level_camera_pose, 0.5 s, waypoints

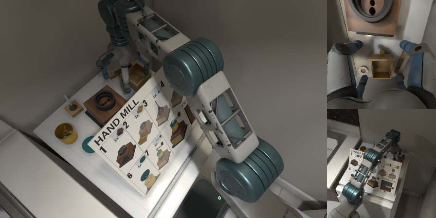R -114 603 489, 0 100 -2, -16 2 99, 131, tips 0 -75 157, 75 0 158, 0 75 158, -75 0 157. Base. Camera 696, 4 87 49, 100 -5 0
R472651372500600498484502599131t500500500i500500500m500500500r500500500 B500500500

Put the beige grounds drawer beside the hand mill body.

R471662372498600498485501599132
